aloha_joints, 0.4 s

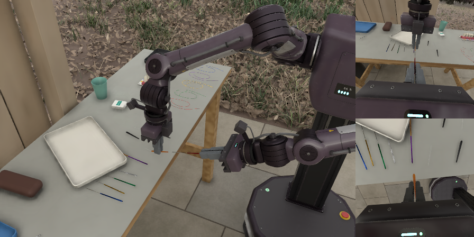R joints 123 5 120 90 56 33 84, 446 -524 88, 0 0 -100, -100 2 0, 4. L joints 100 -13 -118 71 2 12 104, 449 -367 135, -2 -90 -44, -100 2 0, 3. Torso joints 629. Camera 1071 -164 788, -71 -33 -63, -42 91 -1
[1.740, -0.222, -2.056, 1.240, 0.041, 0.217, 1.820, 0.02, 2.154, 0.094, 2.102, 1.572, 0.975, 0.575, 1.472, 0.04, 0.629]

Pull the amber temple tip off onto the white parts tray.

[1.739, -0.224, -2.056, 1.238, 0.040, 0.218, 1.820, 0.00, 2.141, 0.113, 2.090, 1.547, 0.971, 0.570, 1.453, 0.00, 0.629]
